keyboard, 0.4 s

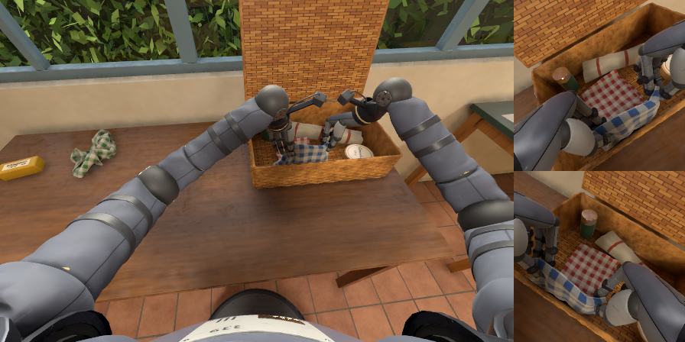R 219 443 443, -23 93 -29, -24 24 94, 4, tips 8 42 123, 21 49 125, 4 72 124, -12 55 121, -28 89 109. L 106 442 429, 29 93 -23, -2 -24 -97, 0, tips 17 -35 125, 25 -50 126, 4 -50 126, -12 -48 122, -27 -49 109. Base. Head 0 52. Camera 594, 0 79 62, 100 0 0

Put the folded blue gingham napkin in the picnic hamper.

R> f16 w9 x4 L> a1 f15 w10 x1
